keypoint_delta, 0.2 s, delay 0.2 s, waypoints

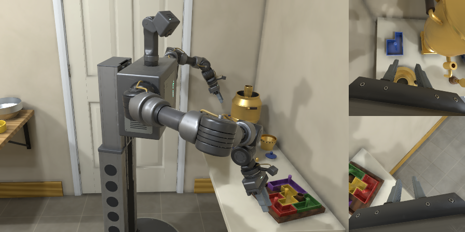R 346 690 877, 43 87 -25, -51 0 -86, 28. L 347 688 2006, 50 86 -9, -16 -1 -99, 44. Base. Camera 861, 1 38 93, 100 -3 0

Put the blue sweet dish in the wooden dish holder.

R501501500 L525525527497501498501500497 B500500500
